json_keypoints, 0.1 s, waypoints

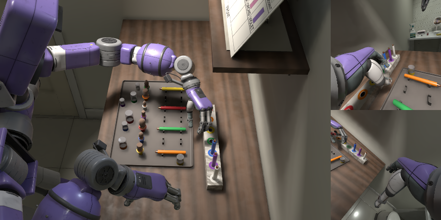R 430 -300 262, 0 0 -100, 100 -1 0, 96, tips 15 -12 123, 21 106 124, 4 106 125, -13 107 122. L 619 37 83, -17 -48 -86, -57 76 -31, 34, tips 15 -22 124, 24 -71 126, 7 -71 125, -10 -41 66. Base. Camera 422 -679 1055, 8 64 -77, 99 -14 -1
{"right": {"points": [430.5, -300.0, 382.0, 372.1, -300.1, 262.2, 488.1, -300.7, 261.9], "thumb": [15.0, -12.0, 123.1], "index": [21.1, 105.7, 124.2], "middle": [4.0, 106.3, 125.3], "ring": [-12.5, 106.7, 121.6]}, "left": {"points": [640.0, 93.8, 186.7, 603.8, 57.4, 74.9, 634.7, 16.1, 91.5], "thumb": [14.5, -21.9, 124.4], "index": [24.0, -71.1, 125.7], "middle": [6.7, -71.0, 125.0], "ring": [-9.9, -40.5, 66.1]}, "base": [0.0, 0.0, 0.000]}

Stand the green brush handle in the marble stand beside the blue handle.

{"right": {"points": [430.6, -300.0, 382.0, 372.2, -300.2, 262.2, 488.2, -300.8, 261.8]}, "left": {"points": [617.3, 88.3, 190.4, 595.1, 68.1, 71.1, 617.4, 21.5, 87.1], "thumb": [14.6, -21.4, 124.5], "index": [24.0, -71.0, 125.4], "middle": [6.7, -70.7, 125.3], "ring": [-9.9, -40.5, 66.2]}, "base": [0.4, -0.5, 0.000]}
